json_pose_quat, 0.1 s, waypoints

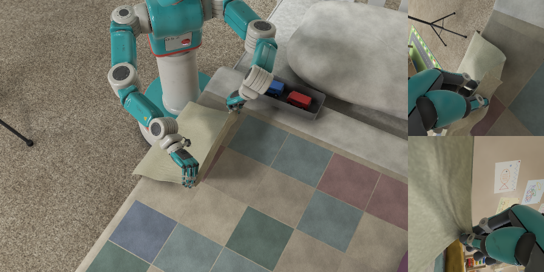R 655 -89 128, 73 -14 -67, 60 59 54, 0, tips 10 34 81, 15 31 82, 2 32 84, -8 29 80, -18 30 72. L 473 95 123, 28 4 -96, 69 69 23, 0, tips 12 -36 81, 17 -44 83, 4 -40 82, -7 -28 36, -14 -28 33. Camera 1257 -161 1308, -52 10 -85, 26 97 -5
{"right": {"position": [0.655, -0.089, 0.128], "rotation": [0.387, 0.434, 0.804, 0.124], "gripper": 0.000, "thumb": [0.010, 0.034, 0.081], "index": [0.015, 0.031, 0.082], "middle": [0.002, 0.032, 0.084], "ring": [-0.008, 0.029, 0.080], "little": [-0.018, 0.030, 0.072]}, "left": {"position": [0.473, 0.095, 0.123], "rotation": [0.125, 0.388, 0.910, 0.074], "gripper": 0.000, "thumb": [0.012, -0.036, 0.081], "index": [0.017, -0.044, 0.083], "middle": [0.004, -0.040, 0.082], "ring": [-0.007, -0.028, 0.036], "little": [-0.014, -0.028, 0.033]}}

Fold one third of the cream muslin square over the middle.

{"right": {"position": [0.664, -0.081, 0.119], "rotation": [0.393, 0.438, 0.796, 0.141], "thumb": [0.019, 0.071, 0.045], "index": [0.009, 0.007, 0.064], "middle": [0.006, 0.014, 0.072], "ring": [-0.008, 0.028, 0.080]}, "left": {"position": [0.481, 0.105, 0.116], "rotation": [0.128, 0.389, 0.908, 0.085], "thumb": [0.019, -0.071, 0.045], "index": [0.012, -0.020, 0.072], "middle": [0.003, -0.022, 0.069], "ring": [-0.007, -0.029, 0.036], "little": [-0.014, -0.027, 0.033]}}
